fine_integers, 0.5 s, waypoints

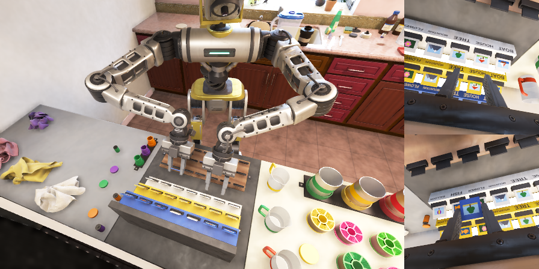R 449 -153 92, 46 -13 -88, 26 97 -1, 38. L 522 -1 101, 52 -14 -84, 26 97 1, 46. Base. Camera 794 -10 714, -64 -7 -76, -7 100 -3
44931,-15282,9225,3451,26278,-949,3815,52240,-69,10098,3392,25524,-919,4615,0,0,0

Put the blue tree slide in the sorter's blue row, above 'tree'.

54923,-10230,14188,3486,26291,-842,3426,52727,7517,15199,3430,25893,-941,4615,-1,-8,-3
